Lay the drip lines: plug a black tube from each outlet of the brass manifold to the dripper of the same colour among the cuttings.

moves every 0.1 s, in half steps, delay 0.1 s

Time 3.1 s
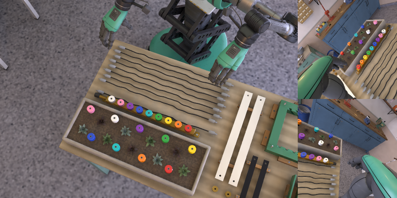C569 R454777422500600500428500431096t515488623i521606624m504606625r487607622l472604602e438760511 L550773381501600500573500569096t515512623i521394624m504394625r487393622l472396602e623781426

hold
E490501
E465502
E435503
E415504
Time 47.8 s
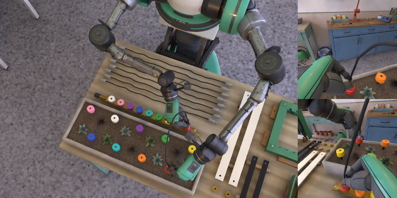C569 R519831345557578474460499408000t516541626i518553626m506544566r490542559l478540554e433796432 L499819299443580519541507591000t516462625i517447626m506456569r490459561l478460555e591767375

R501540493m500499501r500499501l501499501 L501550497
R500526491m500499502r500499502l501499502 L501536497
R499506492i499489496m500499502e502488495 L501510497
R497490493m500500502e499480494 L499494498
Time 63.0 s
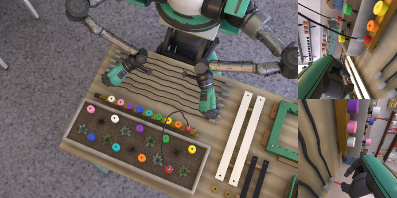C569 R429841407425558532461500408005t515532624i516562626m507543574r490540566l479539560e411772454 L549826355559576474541500591006t515468624i516437626m507456574r490460566l479461559e615775384

hold
hold
L499506503498500496500
L493516505497500493500
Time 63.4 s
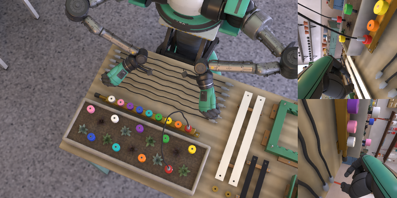C569 R429841407425558532461499408005t515532624i516562626m507543574r490540566l479539560e411772454 L549826355560576474540500591006t515468624i516437626m507456574r490460566l479461559e615774384

L484534509494500485500
L479550512491500480500
L475556513489500476500
L477552512489500476500e416506469
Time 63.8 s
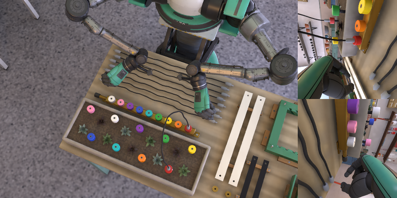C569 R429841407425558532461500408005t515532624i516562626m507543574r490540566l479539560e411772454 L546834357568567470540500591006t515468624i516437626m507456574r490460566l479461559e606777379

L483540510493500484500e429488479
L490522507496500491500e451482489
L497512503498500496500e476490495
hold
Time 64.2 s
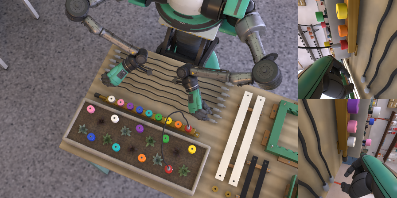C569 R429841407425558532461500408005t515532624i516562626m507543574r490540566l479539560e411772454 L543841358575557467540500591006t515468624i516437626m507456574r490460566l479461559e591777374

L500500500500500500500
hold
R500502500 L501502502
R501518502 L501518502
R501536502 L500534500
